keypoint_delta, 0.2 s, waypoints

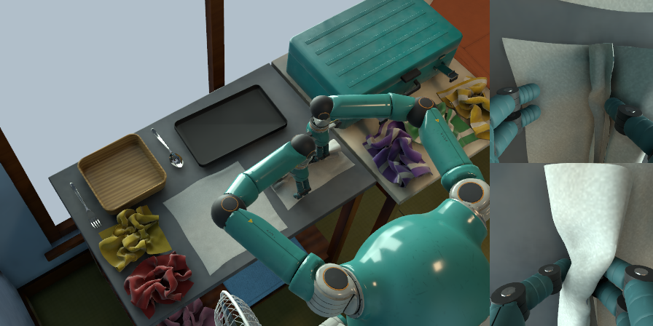R 264 1666 1063, 2 100 -5, 52 -6 -85, 0, tips 0 -7 146, 12 11 146, -12 8 147. L 185 1664 948, -4 100 6, -55 -7 83, 62, tips 0 41 145, 12 -38 147, -12 -38 147. Base. Camera 2466, 2 85 52, 100 -2 0

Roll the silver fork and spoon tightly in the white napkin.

R500500499500499501500499501t500508497i500497499m500494498 L501492498503501496498501504t500499500i500500500m500500500 B501501500
